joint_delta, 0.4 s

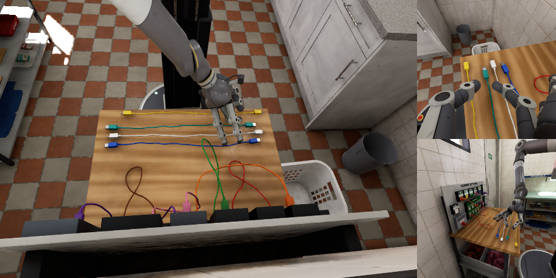R joints 41 74 26 130 -51 -23 48, 413 137 877, 22 65 -73, 94 -33 -2, 24, tips 0 -25 176, 30 124 157, 0 22 178, -30 124 157. Torso joints 965. Camera 862 -120 1565, -45 17 -88, 16 98 11

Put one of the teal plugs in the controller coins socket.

R492507495494511495493501t500499500i500500501m500501500r500500501 T501
